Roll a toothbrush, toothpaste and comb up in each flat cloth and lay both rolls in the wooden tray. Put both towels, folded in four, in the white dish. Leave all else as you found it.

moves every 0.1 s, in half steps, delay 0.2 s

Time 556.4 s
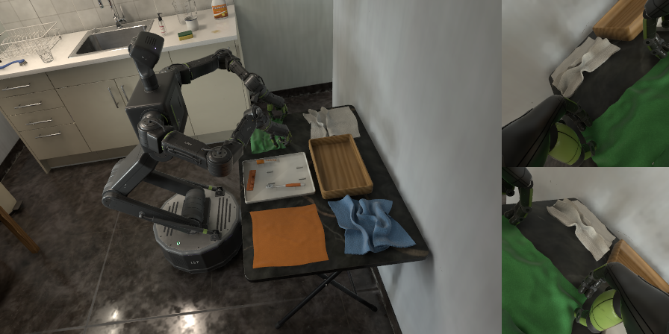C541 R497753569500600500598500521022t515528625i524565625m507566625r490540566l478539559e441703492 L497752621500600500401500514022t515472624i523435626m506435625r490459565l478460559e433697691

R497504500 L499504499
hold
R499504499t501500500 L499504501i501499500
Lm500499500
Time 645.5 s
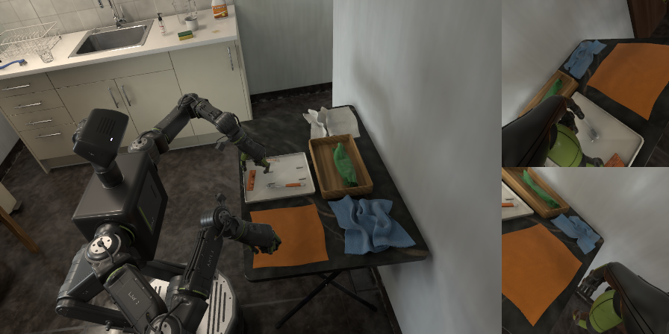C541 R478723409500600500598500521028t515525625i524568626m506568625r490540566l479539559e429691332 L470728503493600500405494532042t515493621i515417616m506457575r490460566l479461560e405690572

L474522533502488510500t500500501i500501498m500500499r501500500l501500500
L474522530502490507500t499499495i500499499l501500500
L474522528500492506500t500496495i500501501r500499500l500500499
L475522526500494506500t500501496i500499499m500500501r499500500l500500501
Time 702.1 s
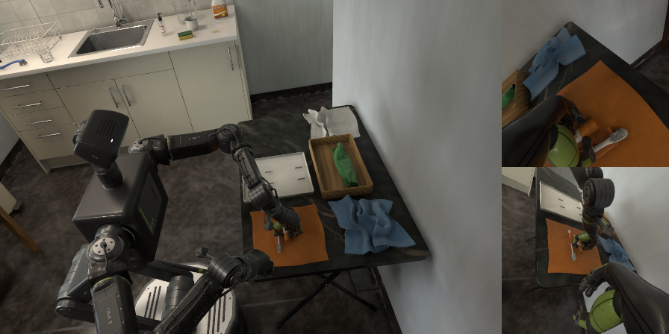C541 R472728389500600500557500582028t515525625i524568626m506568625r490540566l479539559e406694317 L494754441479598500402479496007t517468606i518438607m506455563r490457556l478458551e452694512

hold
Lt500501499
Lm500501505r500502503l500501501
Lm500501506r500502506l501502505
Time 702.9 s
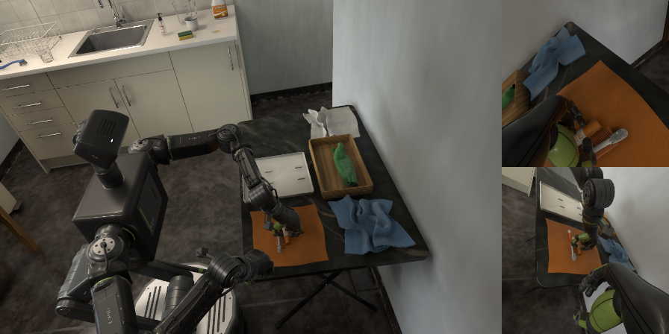C541 R472728389500600500557500582028t515525625i524568626m506568625r490540566l479539559e406694317 L494754441479598500402479496011t517471606i517435608m506456569r490459561l478460555e452694512

Lt500504500m500500502r500500502l500500502
Li500499500m500501502r500500502
Lr500500502l500500501
Lr500500502
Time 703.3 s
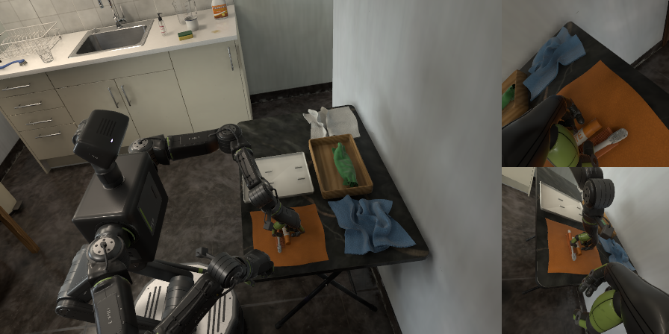C541 R472728389500600500557500582028t515525625i524568626m506568625r490540566l479539559e406694317 L494754441479598500402479496018t517476606i517430608m506456574r490459564l478461559e452694512

hold
Lr500501501
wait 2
L499490501
L499480501
L499476501
L499476501
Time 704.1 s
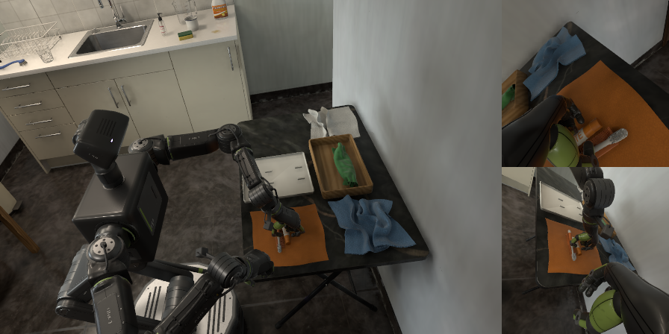C541 R472728389500600500557500582028t515525625i524568626m506568625r490540566l479539559e406694317 L494753441479598500402479496018t517476606i517430608m506457574r490460566l478461560e452693512

L499476501
L499478501
L497478503
L497478503
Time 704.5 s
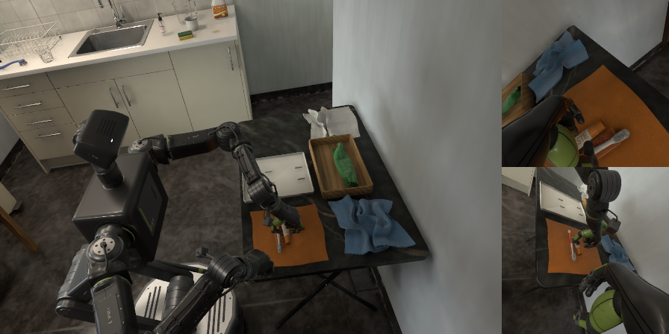C541 R472728389500600500557500582028t515525625i524568626m506568625r490540566l479539559e406694317 L494748441479598500402479496018t517476606i517430608m506457574r490460566l478461560e452691512

L499486501
hold
hold
R499498504500496500500t500503499i500498499m500499499 L492486517497512497500e495490526
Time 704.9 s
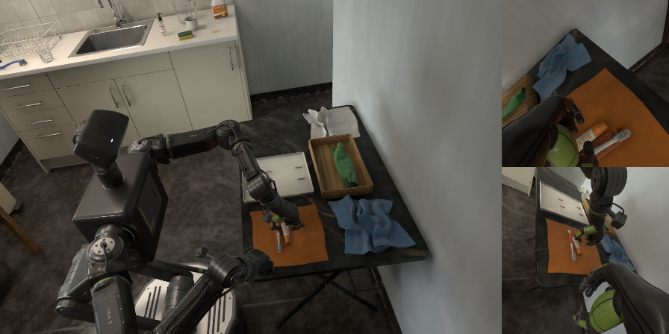C541 R472728389500600500557500582028t515525625i524568626m506568625r490540566l479539559e406694317 L494745441479598500402479496018t517476606i517430608m506457574r490460566l478461560e452690513

R497500509500492500500t500508498i500495499m500496499r500500499l500500499 L485474533497528494500e486482558
R496500513499490499500t500503500i500498500m500499500r500499500l501500500 L483470542496534493500
R496502513499490499500t500507499i499497500m500497500r500500498l500500499 L480474539494534495500
R499502513500490500500t501511498i499495499m500495499r500500497l501500497 L480476536494534495500
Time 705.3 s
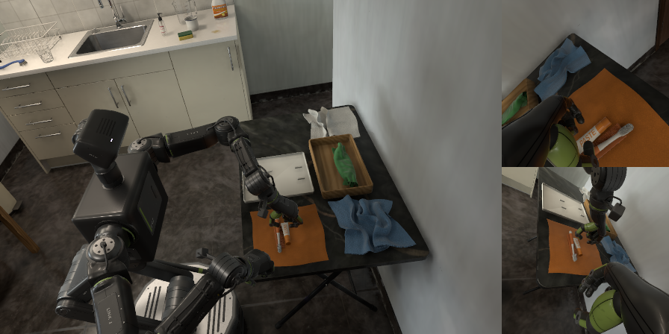C541 R472728390500600500554500584021t515529623i524565625m506566625r490540565l479539559e407694317 L493742445482598501402482510018t517476606i517430608m506457574r490460566l478461560e450687522

R499502516500492500500t500501500i500499500m500499500r500500501l500500501 L478478535494534495500
R498502517500492500500t500495502i501502501 L480482533494534495500
R498504517500490500500t499491502r500500502l500500502 L478484532494534495500
R499504518500490500500 L474490530496534496500
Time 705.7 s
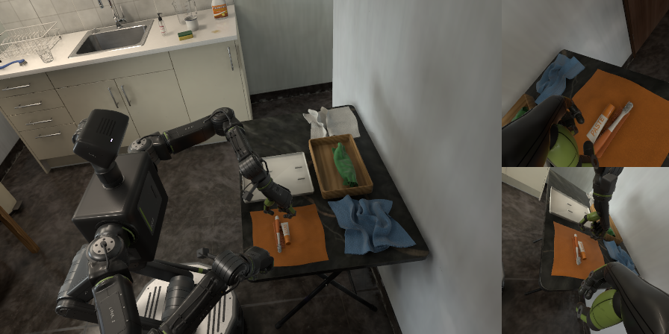C541 R472729393500600500548500588013t516535623i523562625m506563624r490540565l479539558e409695319 L489737453487599501407488535018t517476606i517430608m506457574r490460566l478461560e444687535

R499504521500490500500t500498500 L474494528496532496500
R498506523500488500500 L472496526496532496500
R495508526500486500500 L470498526497534497500
R494508530500486500500 L465500528498534496500
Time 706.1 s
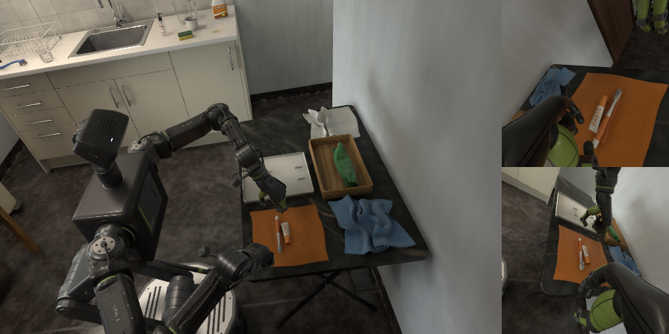C541 R472730397500600500541500591022t515528624i524565626m506565625r490540566l479539559e413696320 L484736459492600500419493558018t517476606i517430608m506457574r490460566l478461560e438689546

R491510533500486500500 L461502527498534496500e470504538
R490510537500484500500 L461502524497534497500e470502535
R490512537500484500500 L461502524498534496500
R491514536500484500500 L461504521498534496500
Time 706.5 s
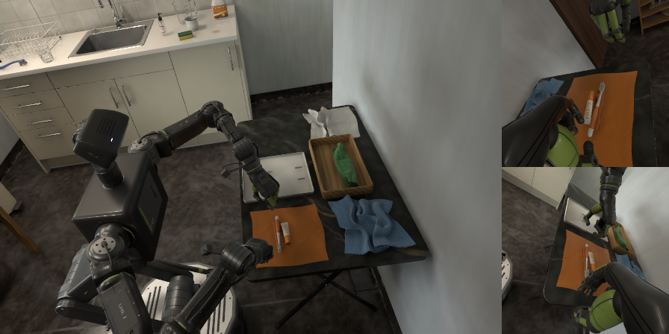C541 R470733404500600500531500595022t515528624i524565626m506565625r490540566l479539559e418697324 L476736465495600501436496577018t517476606i517430608m506457574r490460566l478461560e431690554

R491514536500484500500 L465504517498532496500
R491514533500486500500 L472506512500532497500
R494514527500486500500 L479506508499534499500
R495516523500488500500 L483508503499528499500
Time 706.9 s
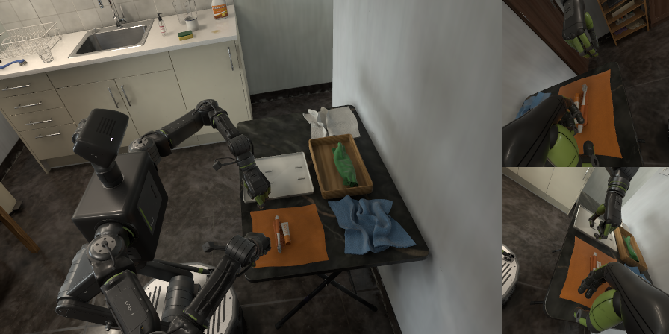C541 R469736412500600500519500598022t515528624i524565626m506565625r490540566l479539559e423700328 L469737469499600501458499591018t517476606i517430608m506457574r490460566l478461560e426692559

R495518520500490500500 L489512500499522499500
R495518517500490500500 L492514500500518500500
R496516516500492500500 L494516500500516500500
R497510509501494499500 L496510499500510500500
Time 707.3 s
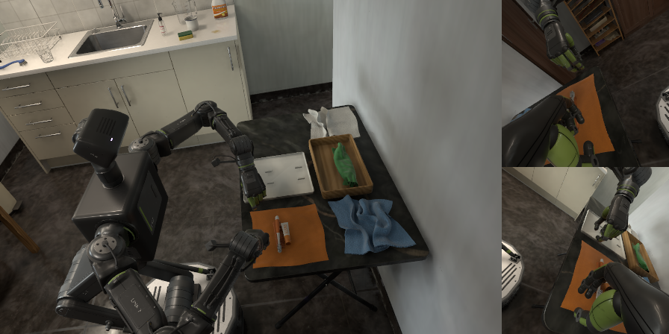C541 R468740416500600500510500599022t515528624i524565626m506565625r490540566l479539559e426702331 L466740470500600500476501597018t517476606i517430608m506457574r490460566l478461560e426695559

L497502500
hold
hold
hold
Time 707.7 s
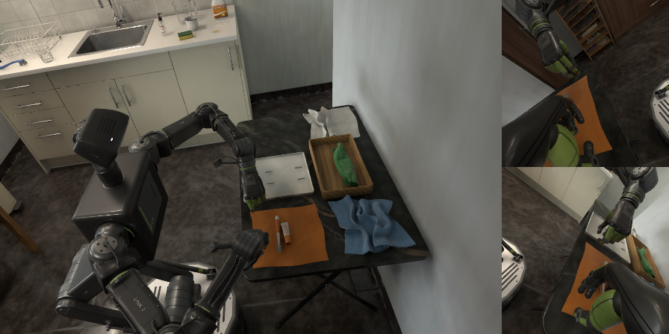C541 R468742418500600500506500600022t515528624i524565626m506565625r490540566l479539559e427703331 L466742469500600500482500598018t517476606i517430608m506457574r490460566l478461560e426696559

hold
R500498500 L500500500
L499500499
hold
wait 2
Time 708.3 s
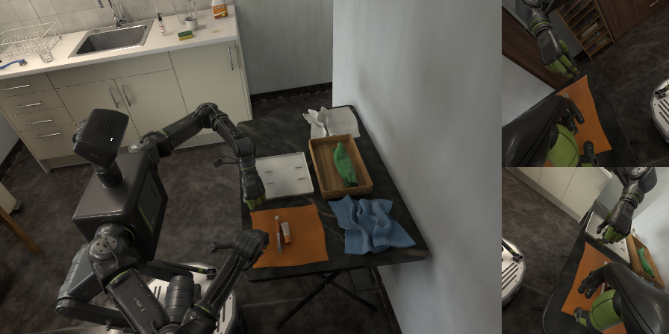C541 R468742418500600500506500600022t515528624i524565626m506565625r490540566l479539559e427703331 L466742469500600500482500598018t517476606i517430608m506457574r490460566l478461560e426696559

Lt500500501i500499502m500500501
Lt501505509i500492511m500499512
Lt502518517i501478517m499490532
Lt499529516i504470514m499461547
Lt500529508i506475505m500440538
Lt498519501i506487500m501455520
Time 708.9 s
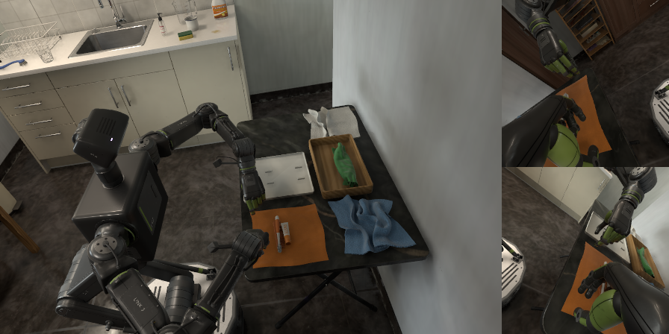C541 R468742418500600500506500600022t515528624i524565626m506565625r490540566l479539559e427703331 L466742469500600500482500598050t518493623i518408625m505447607r490460566l478461560e426696559

Lt498509499i504496499m501473502
Lm501489499
hold
hold
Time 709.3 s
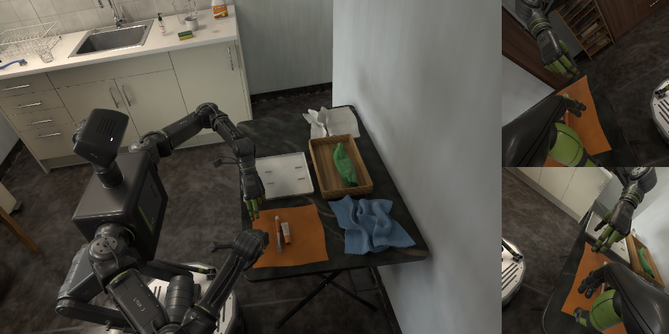C541 R468742418500600500506500600022t515528624i524565626m506565625r490540566l479539559e427703331 L466742469500600500482500598096t516512623i524395624m506398626r490460566l478461560e426696559

R500500500 L499500501t499487501i500511501m500512500
R499502501 L499502501t500484501i500512501m500512500
R499502501 L499502499t500485501i500513500m500511500
R499502501 L499502499t500488500i500510500m500512500
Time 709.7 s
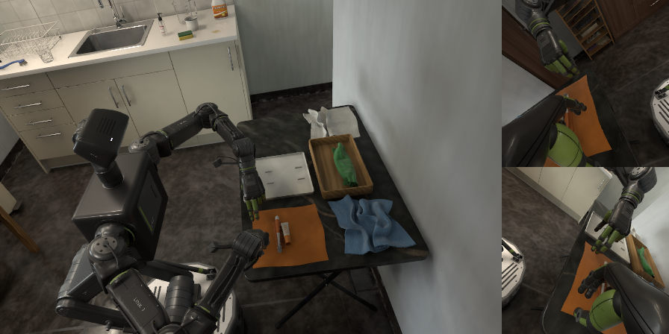C541 R468743418500600500506500600022t515528624i524565626m506565625r490540566l479539559e427703332 L466742470500600500482500598083t515502624i524404626m506404626r490460566l478461560e426696559

R499502501 L497502500t500486500i500512500m500512500
R499502501 L499502501t500486500i500512500m500512500
R499502501 L499502501t500488500i500511500m500512500
R499504501 L499502499t500491500i500512500m500512500
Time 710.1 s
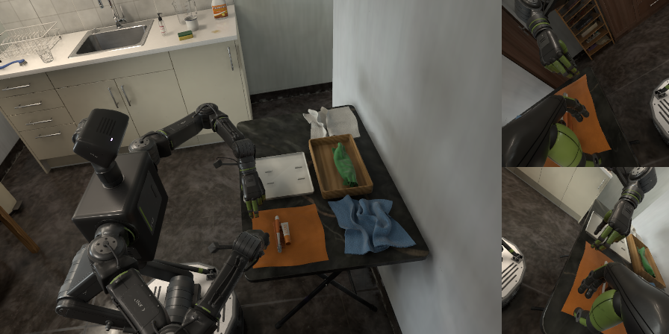C541 R468744418500600500506500600022t515528624i524565626m506565625r490540566l479539559e427704332 L466743469500600500482500598053t515486624i524418626m506417626r490460566l478461560e426696559

L499502499t500491500i500512500m500512500
R499502501 L499502499t500501500i500502500m500502500
R499502501 L499502501t501493498i499504499m500504498r500499499l501500499
R499502501 L499502501t500497500i500504500m500505500r500500501l501500500
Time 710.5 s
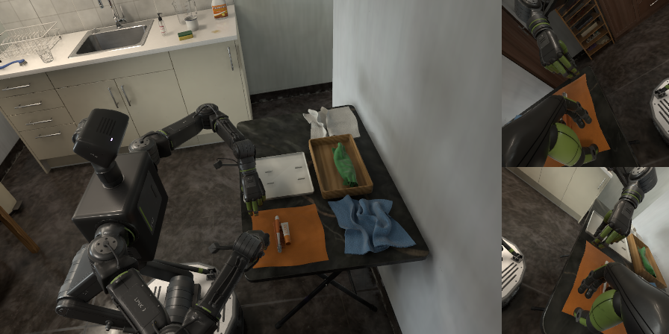C541 R468745419500600500506500600022t515528624i524565626m506565625r490540566l479539559e427704332 L466744469500600500482500598031t515476625i524431626m506430626r490460566l478461560e426697559

R499502501 L497502500m500505500r500500501
R497502503 L499502499t499498501m500503501r500500501
R497502500 L499502499t500492498i499505499m500504499r500500499l500500499
R497502500 L499502499t500499500i500501500m500501500r500499500l500499500
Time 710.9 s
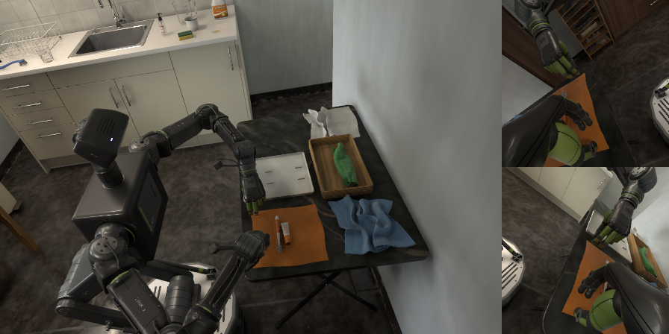C541 R468746419500600500506500600022t515528624i524565626m506565625r490540566l479539559e427705332 L466745469500600500482500598024t515473624i524434626m506434625r490460566l479461560e426697559

R499502501 L497502500r500499500
R499502501 L499502501i500498500r500500501l500500501
R499502501 L499502501i500499500m500499500
R499502501 L499502501
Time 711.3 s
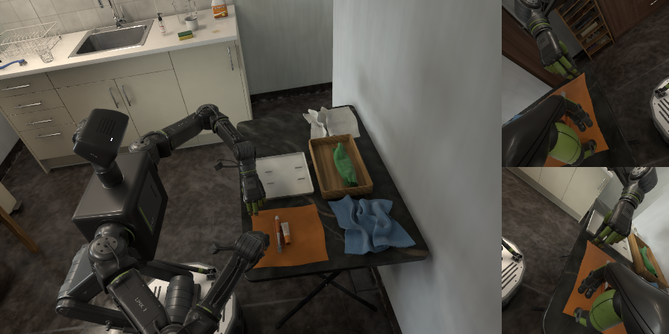C541 R468746419500600500506500600022t515528624i524565626m506565625r490540566l479539559e427705332 L466746469500600500482500598021t515471624i524435625m506435625r490459566l479461560e426698559

R499502501 L497502500
R499502501 L499502499
R499502501 L499502499
R499502501 L499502501
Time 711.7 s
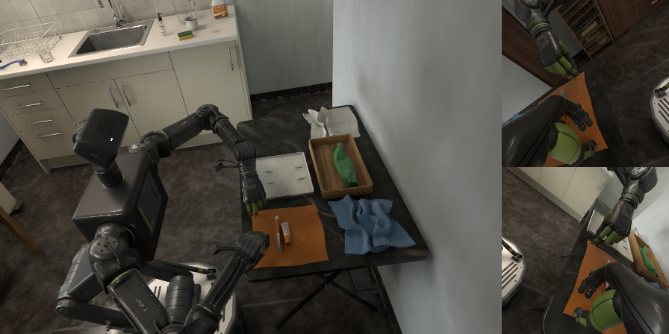C541 R468747420500600500506500600022t515528624i524565626m506565625r490540566l479539559e427705333 L466747469500600500482500598022t515472624i524435625m506435625r490460567l479461560e426698559

R499502501 L499502501
R499502501 L499502499
R499502501 L499502499
R497502500 L497502500
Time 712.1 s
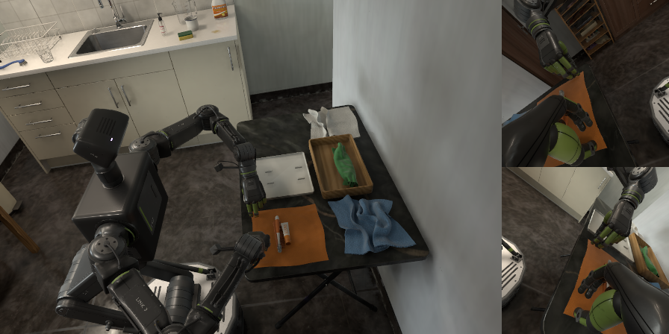C541 R468748420500600500506500600022t515528624i524565626m506565625r490540566l479539559e427706333 L466748469500600500482500598022t515472624i524435625m506435625r490460567l479461560e426698558

R497502500
hold
L500498500
hold
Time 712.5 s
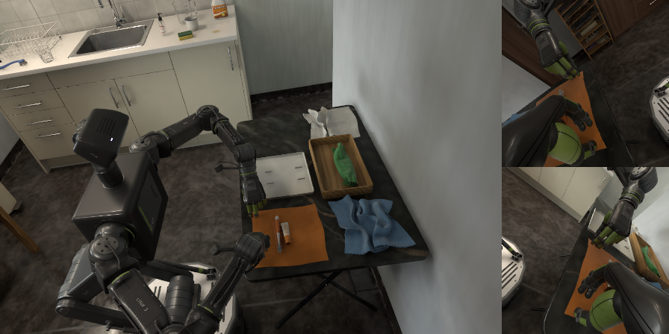C541 R468749420500600500506500600022t515528624i524565626m506565625r490540566l479539559e427706333 L466748469500600500482500598022t515472624i524435625m506435625r490460567l479461560e426699559

L499500499
R497504503 L497506497
R496512507 L497512497
R496514507 L497514497e504498496
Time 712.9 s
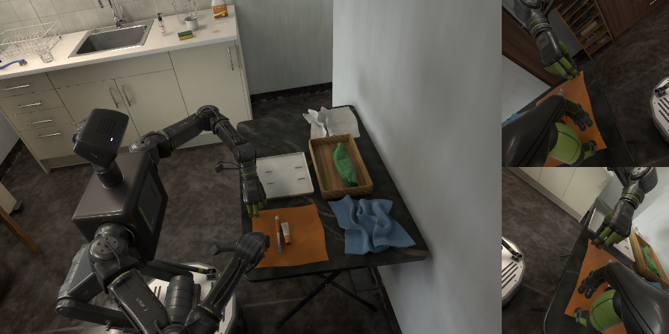C541 R468749420500600500506500600022t515528624i524565626m506565625r490540566l479539559e427706333 L466749469500600500482500598022t515472624i524435625m506435625r490460567l479461560e426699558

R497512506 L497512497
R497512503 L499510499
R499510501 L499510499
R499508501 L499508499
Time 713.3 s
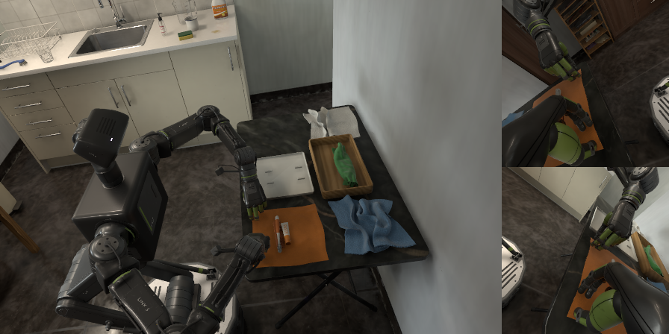C541 R467753421500600500506500600022t515528624i524565626m506565625r490540566l479539559e428708334 L466752469500600500482500598022t515472624i524435625m506435625r490460567l479461560e426699558

R497506500 L497508500
R499504499 Li500499500
Ri500501500
hold
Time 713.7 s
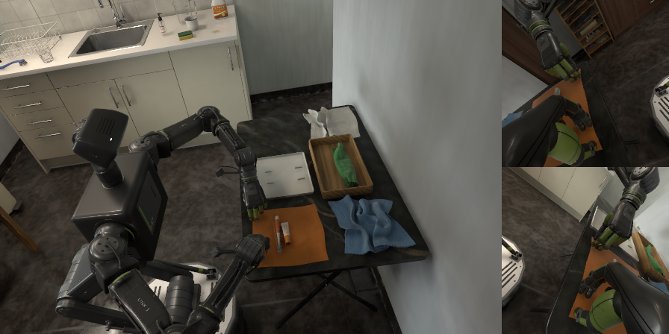C541 R467754422500600501506499600021t515528624i524565626m506565625r490540566l479539559e428708334 L466753469501600500482501598022t515472624i524435625m506435625r490460567l479461560e426700558

hold
R499504501t500505500i500496500m500496500 L499508499t500495500i500504500m500505500
R499504504 L498508496
R500504506t500502500i500498500m500498500 L500508494
R502504504t501506498i500497499m500498499e506492503 L500508494t501495499m500502499r500500499l500500499
R499504504t501511497i499495499m500496499r500500497l500500498e504492501 L500508494t501490497i499504499m500504498r500500497l500500497
